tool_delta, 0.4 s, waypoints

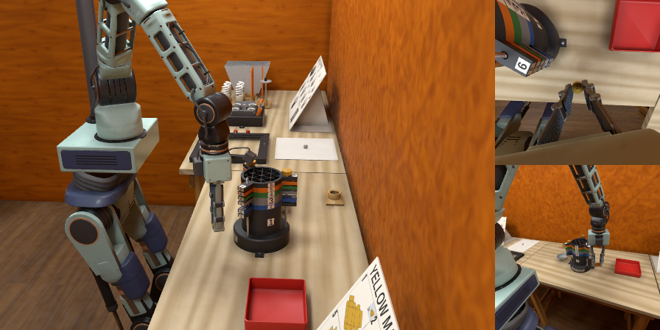R -79 586 1039, 0 100 0, 23 0 -97, 24. Base. Camera 718, 0 39 92, 100 1 0

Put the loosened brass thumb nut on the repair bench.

R495503568499500577490 B500500500
